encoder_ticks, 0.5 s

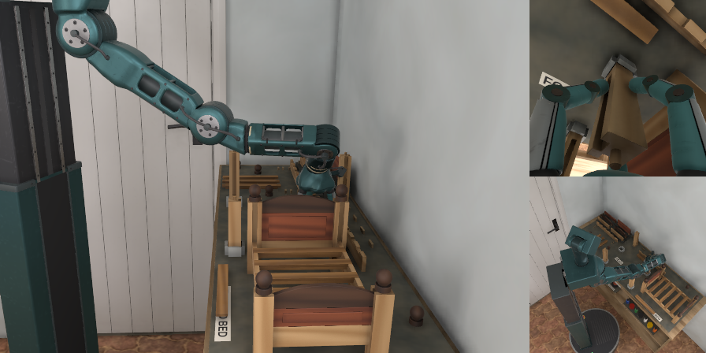R joints -12 50 41 41 -100 80, 578 185 95, -2 2 -100, 44 -90 -3, 31, tips 0 -21 151, 21 12 151, -22 13 152. Torso joints 766. Base. Camera 828 -959 580, -30 90 -30, 95 32 2
1908,2615,2509,2512,915,2959,31,0,-21,151,21,12,151,-22,13,152,766,0,0,2048

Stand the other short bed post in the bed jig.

1907,2617,2497,2510,924,2952,16,-1,-20,151,16,12,150,-17,12,150,766,0,0,2048
